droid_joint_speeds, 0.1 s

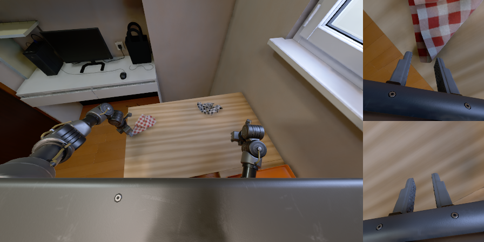R joints -2 -4 20 112 -15 -96 3, 416 -341 133, 20 -5 -98, -16 -99 1, 29. L joints 41 33 -55 52 -65 -31 52, 514 386 38, 0 0 -100, -60 -80 0, 39. Torso joints 943. Base. Head 0 58. Camera 119 0 844, 53 0 -85, 0 -100 0

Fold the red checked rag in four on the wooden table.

[0.00, 0.00, 0.00, 0.00, 0.00, 0.00, 0.00, 0.74, -0.04, -0.06, -0.03, -0.07, 0.12, 0.01, -0.06, 0.56, 0.000, 0.000, 0.000, 0.00, 0.00, 0.00]
